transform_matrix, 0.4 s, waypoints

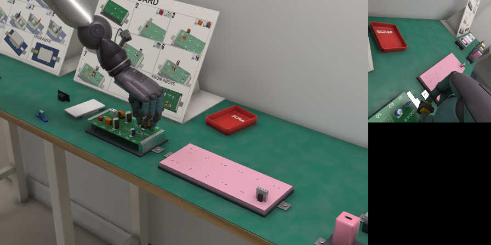R 442 269 77, 0 -1 -100, 94 -33 0, 8, tips 15 30 124, 15 62 126, 6 44 71, -10 40 63, -21 39 56. Camera 523 -934 726, 0 88 -48, 100 0 0
matrix: 0.332 0.943 -0.004 0.442 0.943 -0.332 -0.006 0.269 -0.007 -0.002 -1.000 0.077; gripper: 0.008; thumb: 0.015 0.030 0.124; index: 0.015 0.062 0.126; middle: 0.006 0.044 0.071; ring: -0.010 0.040 0.063; little: -0.021 0.039 0.056

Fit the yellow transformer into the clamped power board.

matrix: -0.420 0.907 0.012 0.403 0.908 0.420 0.002 0.289 -0.003 0.011 -1.000 0.079; gripper: 0.000; thumb: 0.015 0.033 0.125; index: 0.015 0.059 0.126; middle: 0.006 0.044 0.072; ring: -0.010 0.041 0.063
